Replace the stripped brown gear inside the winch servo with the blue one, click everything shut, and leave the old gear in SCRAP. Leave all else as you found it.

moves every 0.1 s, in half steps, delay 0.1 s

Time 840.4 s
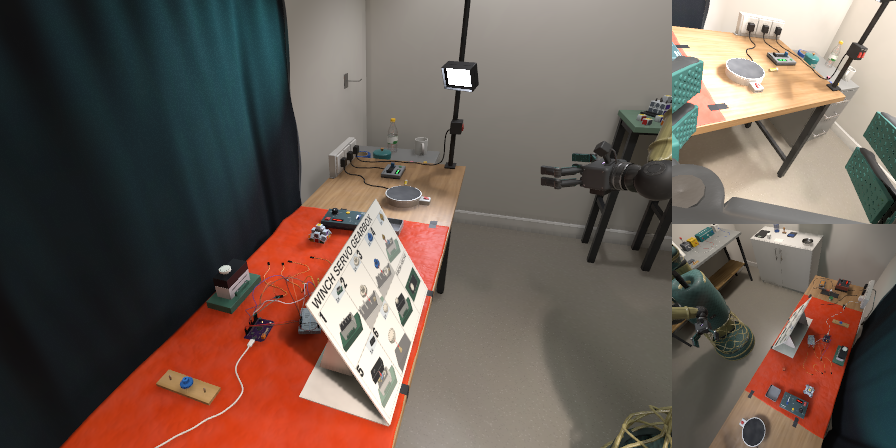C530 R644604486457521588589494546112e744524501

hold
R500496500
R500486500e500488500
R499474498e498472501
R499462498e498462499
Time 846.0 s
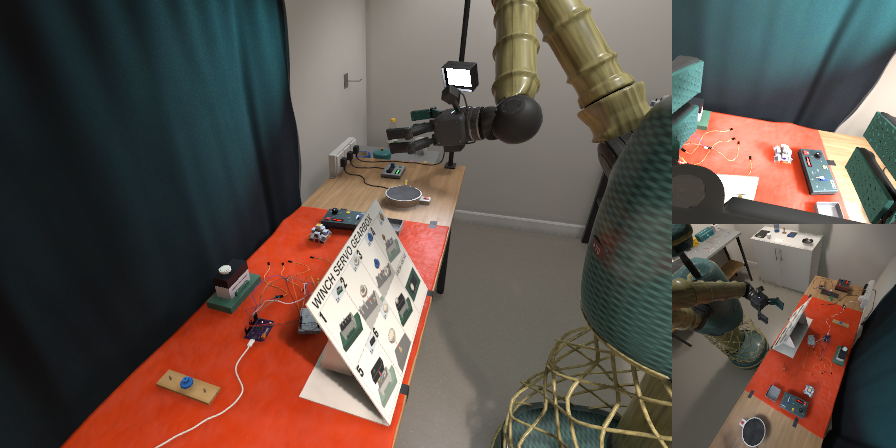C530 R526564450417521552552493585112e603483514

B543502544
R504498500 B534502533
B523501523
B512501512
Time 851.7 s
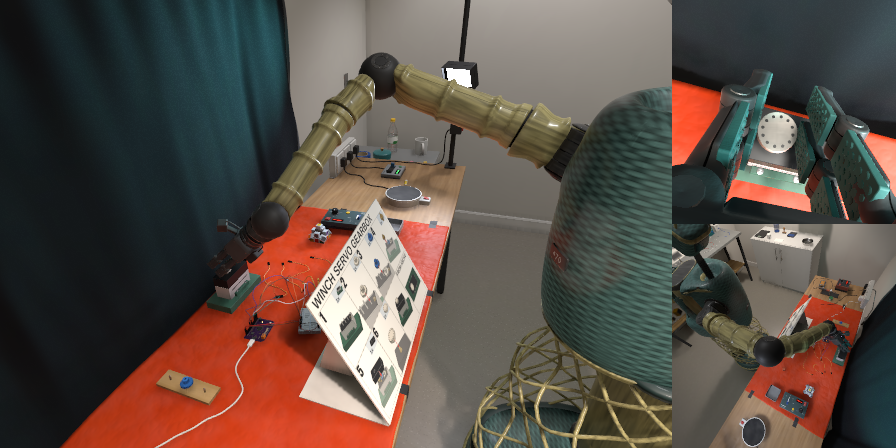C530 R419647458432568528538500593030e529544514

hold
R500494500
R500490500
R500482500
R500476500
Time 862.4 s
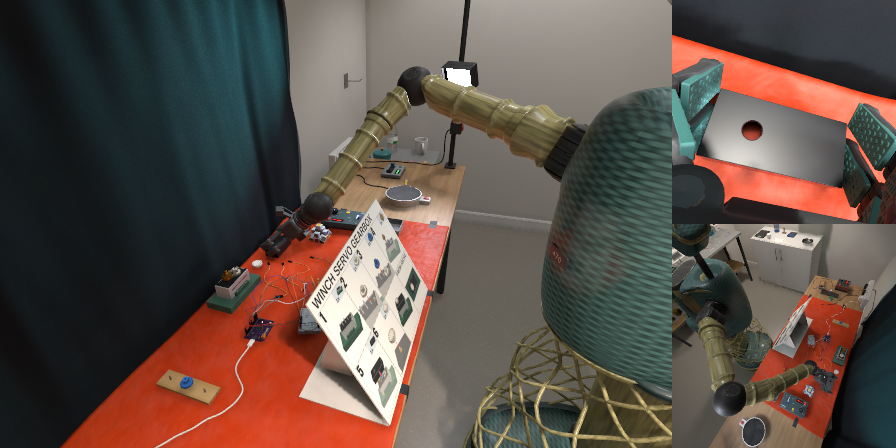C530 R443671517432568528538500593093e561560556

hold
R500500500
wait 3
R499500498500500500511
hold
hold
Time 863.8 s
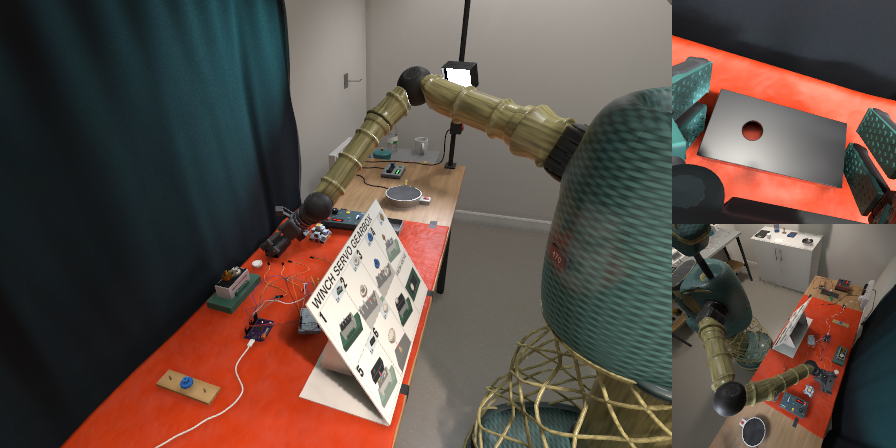C530 R443666518432568528538500593104e563557557

R497402490500498500492
R489398470500492500500
R479410446500486500479
R468440418500478500500
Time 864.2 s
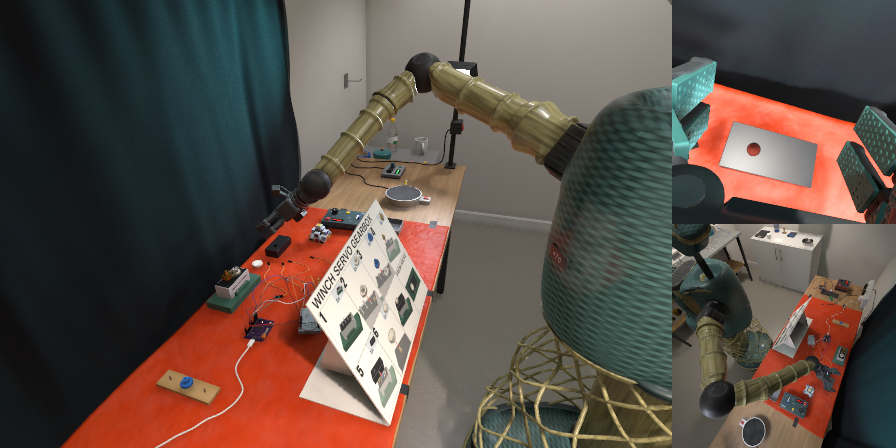C530 R441647513430567525534500594093e566546556

R461470401500472500485
R458488394502470499500
R458496392500468500485
R458500392500468500500
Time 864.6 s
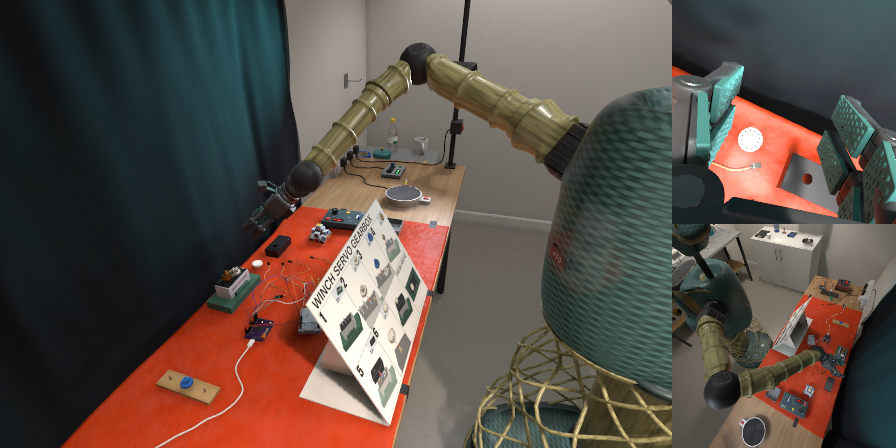C530 R433641492427568511514499599067e557542547

R459500389500468500485
R460500391498468501500
R461500395498470501491
R467502414500474500500
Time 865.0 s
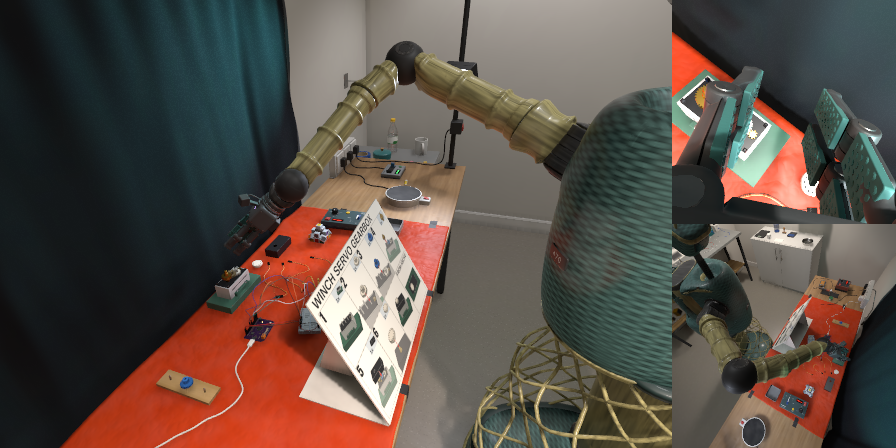C530 R423641469427568493490500600041e545540534

R475506434500480500500
R486510462500488500500
R495512485
R499510496498498501500
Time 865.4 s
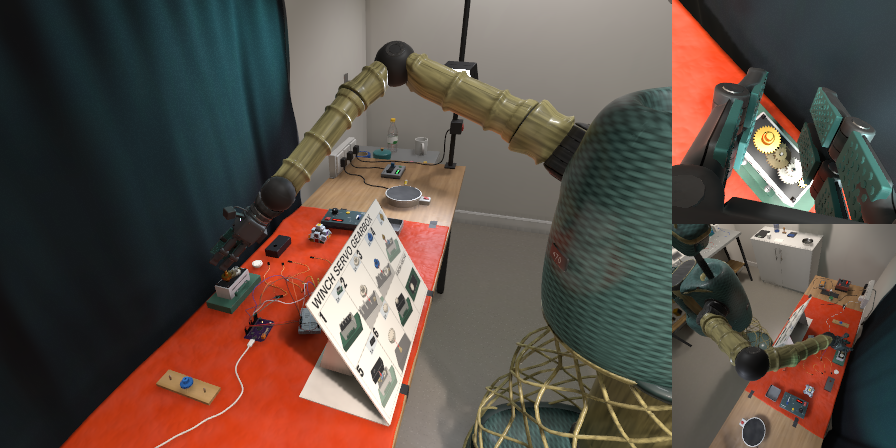C530 R418643457428568485478499598037e540540528

R499506498
hold
R502500499
hold
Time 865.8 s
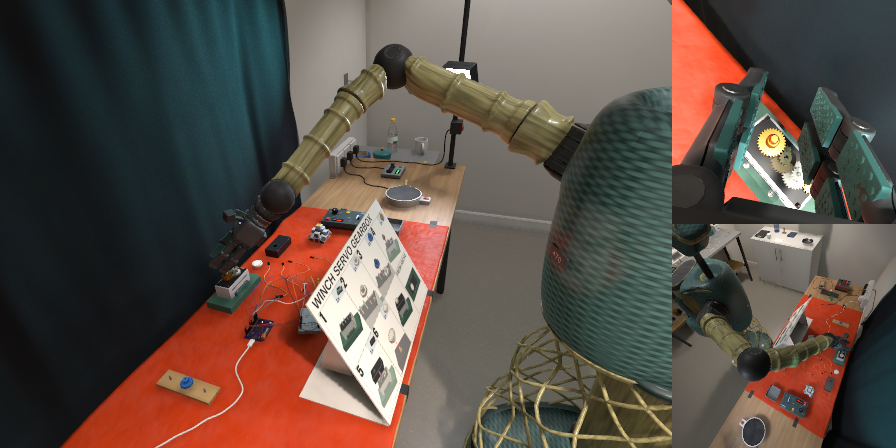C530 R418644457428568484478500598037e540541528

R500500500
hold
hold
R502516499500500500485
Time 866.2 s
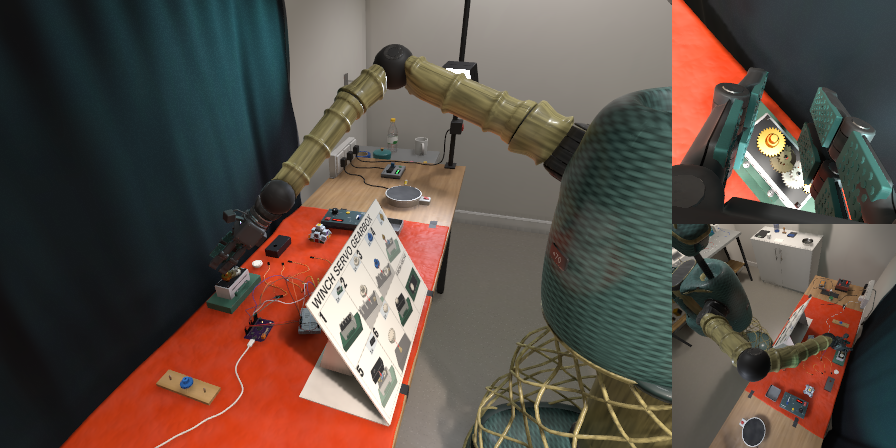C530 R418644457428568484478500598037e540541528

R502530499
R500528500
R500512500
hold
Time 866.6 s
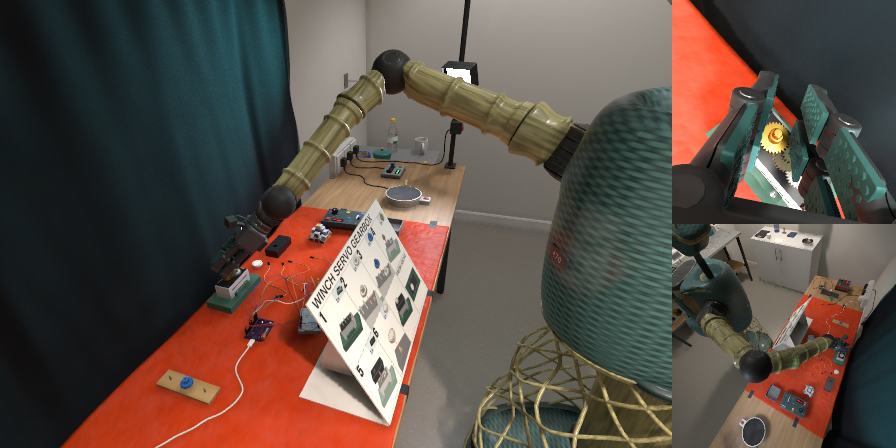C530 R418649457428568484478500598022e539545529

hold
R500500500500500500478
hold
hold
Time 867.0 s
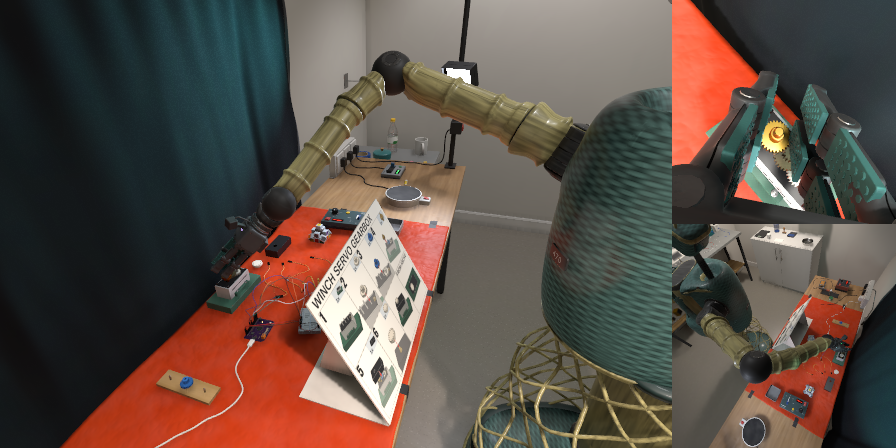C530 R418649457428568484478500598011e539545529

hold
hold
hold
R500494500
R500488500
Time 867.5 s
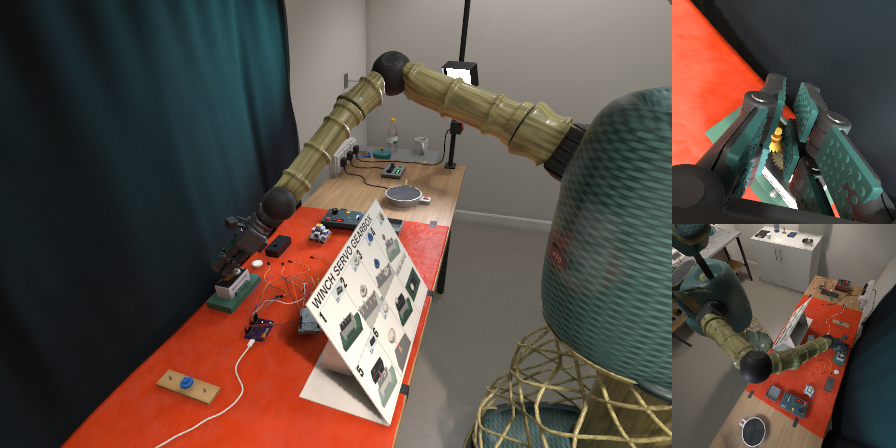C530 R418649457428568483478500598011e539545529

R501480497
R502472499
R504460505
R507452515
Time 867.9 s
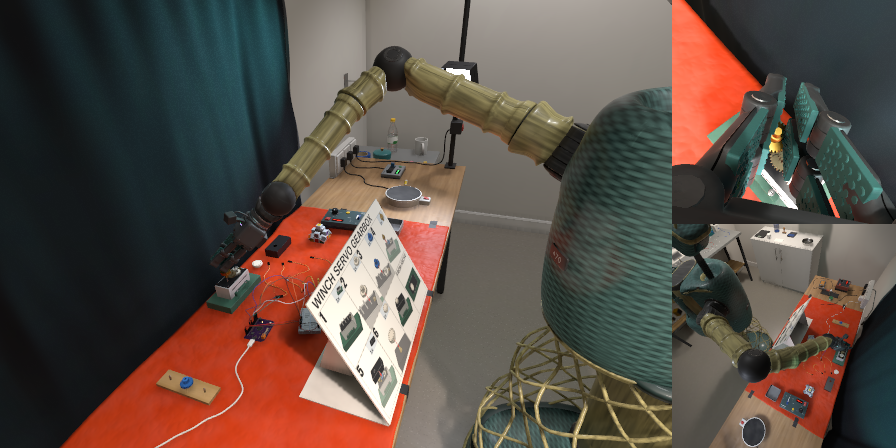C530 R419643457428568483478500598011e541541529

R518464538
R528484562
R535496585
R542500600
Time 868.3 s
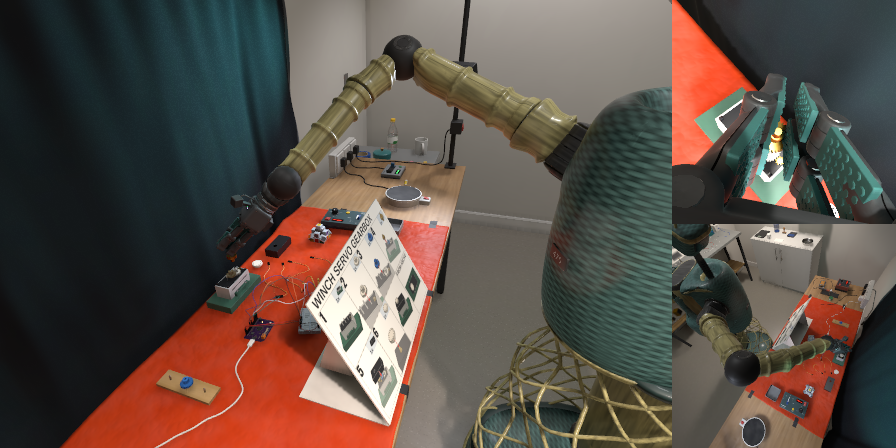C530 R424638470428568484478500598011e550536537

R544498601
R546498601502500499500
R544500601
R544504601
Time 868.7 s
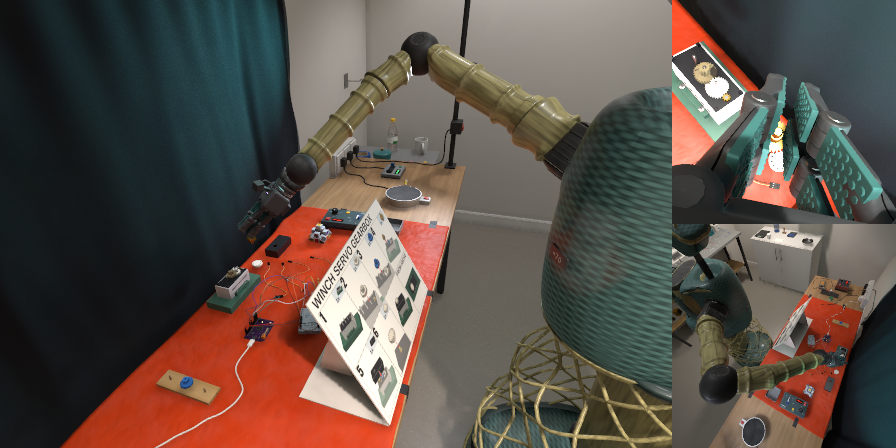C530 R436639495428568484478500597011e565535550

R541520598
R536538587
R525558559
R514564531
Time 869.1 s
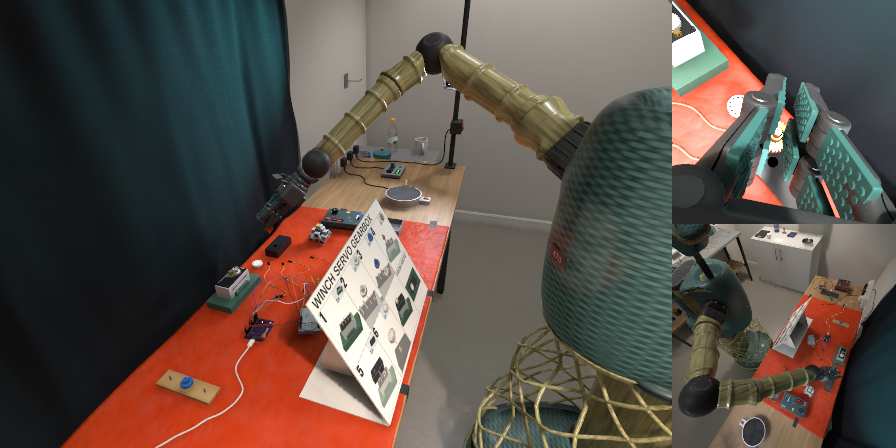C530 R442646510428568483478500597011e575540559

R505552511
R501532502
R501518497
R501510497
